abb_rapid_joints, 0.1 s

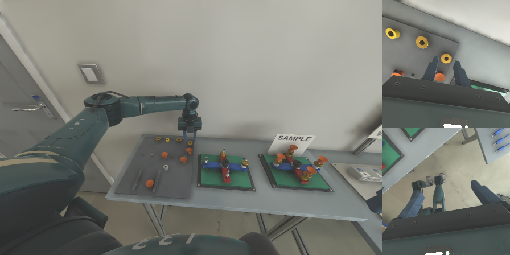R joints 109 70 -83 126 -70 106 -121, 331 -279 258, 0 0 -100, 0 -100 0, 110. L joints 85 39 -96 75 89 -80 62, 552 248 52, 0 0 -100, 44 -90 0, 36. Torso joints 409. Base. Camera 108 36 501, 72 33 -61, 42 -91 0
T_ROB_R: MoveAbsJ [109.3,70.4,-83.4,125.7,-69.7,105.9,-121.3], vmax, fine, tool0;
T_ROB_R: g_MoveTo 110.0;
T_ROB_L: MoveAbsJ [85.2,39.0,-96.0,75.3,88.6,-80.2,62.5], vmax, fine, tool0;
T_ROB_L: g_MoveTo 35.7;
Set_torso [409.0];
Set_base [0.0,0.0,0.0];

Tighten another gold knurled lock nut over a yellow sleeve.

T_ROB_L: MoveAbsJ [84.5,38.8,-96.0,75.0,88.2,-79.6,62.4], vmax, fine, tool0;
Set_base [-0.2,-0.1,0.0];
